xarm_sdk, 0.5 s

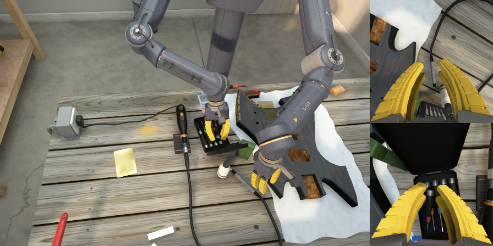R 610 90 35, 38 25 -89, 30 -94 -14, 23. L 796 279 117, 13 21 -97, 84 -54 0, 32. Camera 1156 57 903, -55 -12 -83, -27 96 4
right.set_servo_cartesian([609.7, 90.0, 35.2, -170.9, -25.7, 13.5])
right.set_gripper_position(175)
left.set_servo_cartesian([796.3, 278.9, 117.0, -179.8, -14.0, 57.4])
left.set_gripper_position(246)

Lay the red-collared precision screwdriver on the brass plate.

right.set_servo_cartesian([611.1, 90.8, 30.4, -171.3, -25.9, 13.6])
right.set_gripper_position(66)
left.set_servo_cartesian([796.4, 278.8, 117.0, -179.8, -14.0, 57.4])
left.set_gripper_position(235)
